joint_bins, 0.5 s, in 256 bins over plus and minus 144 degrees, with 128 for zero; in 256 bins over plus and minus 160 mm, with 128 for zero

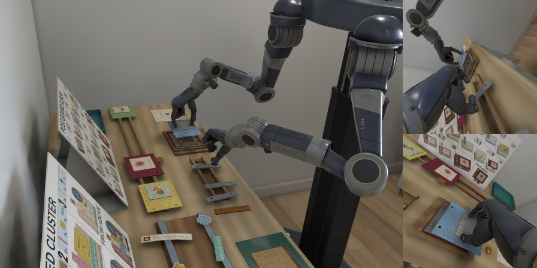R joints 89 29 -88 114 27 -75 13, 442 -261 68, 0 7 -100, 100 -1 0, 32, tips 15 14 125, 15 76 125, 6 45 63, -10 43 55, -22 42 50. L joints 52 43 -101 101 67 -39 -68, 425 -22 52, 47 -25 -84, 19 96 -18, 20, tips 17 -22 106, 17 -71 108, 6 -44 74, -10 -40 66, -21 -39 60. Torso joints 590. Base. Camera 815 923 639, -32 -84 -44, -94 33 4

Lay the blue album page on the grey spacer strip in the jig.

128 126 126 128 127 129 128 44 128 128 128 128 128 128 128 128 128 128 128 128 128 128 128 128 128 128 128 128 128 128 54 128 128 128 128 128 128 128 128 128 128 128 128 128 128 128 128 128 128 128
